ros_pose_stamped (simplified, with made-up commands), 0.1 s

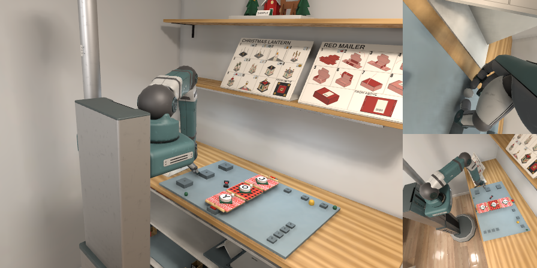R 557 318 893, 45 -24 -86, 32 94 -10, 13, tips 18 27 106, 18 67 108, 6 44 75. Base. Camera -485 -718 1582, 68 66 -30, 71 -70 5
pose: {position: {x: 0.5572, y: 0.3185, z: 0.8932}, orientation: {x: 0.143, y: 0.953, z: -0.091, w: 0.251}}
gripper: {position: 0.0133}
thumb: {thumb_x: 0.0179, thumb_y: 0.0271, thumb_z: 0.1062}
index: {index_x: 0.0176, index_y: 0.0671, index_z: 0.1076}
middle: {middle_x: 0.0062, middle_y: 0.0436, middle_z: 0.0746}
base: {forward: 0.0000, left: 0.0000, turn_left: 0.000}

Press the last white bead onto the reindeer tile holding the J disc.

pose: {position: {x: 0.5576, y: 0.3206, z: 0.8911}, orientation: {x: 0.143, y: 0.953, z: -0.089, w: 0.251}}
gripper: {position: 0.0138}
thumb: {thumb_x: 0.0177, thumb_y: 0.0272, thumb_z: 0.1059}
index: {index_x: 0.0176, index_y: 0.0673, index_z: 0.1077}
middle: {middle_x: 0.0062, middle_y: 0.0436, middle_z: 0.0747}
